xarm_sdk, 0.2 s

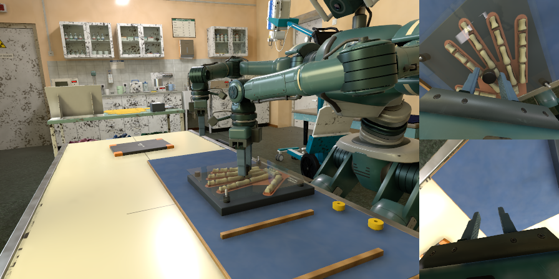R 436 -315 849, 0 0 -100, 35 94 0, 40. L 435 14 796, -1 0 -100, -72 -70 1, 42. Base. Camera 783 657 1034, -35 -91 -21, -93 37 -4
right.set_servo_cartesian([436.2, -315.3, 848.6, 180.0, 0.2, 159.4])
right.set_gripper_position(310)
left.set_servo_cartesian([434.8, 14.3, 796.0, 179.7, 0.3, -46.0])
left.set_gripper_position(324)
base.move(0.0, 0.0, 0.0)

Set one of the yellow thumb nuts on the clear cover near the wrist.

right.set_servo_cartesian([436.2, -315.3, 848.7, 180.0, 0.1, 159.4])
left.set_servo_cartesian([434.3, 15.1, 803.9, 179.6, 0.3, -46.0])
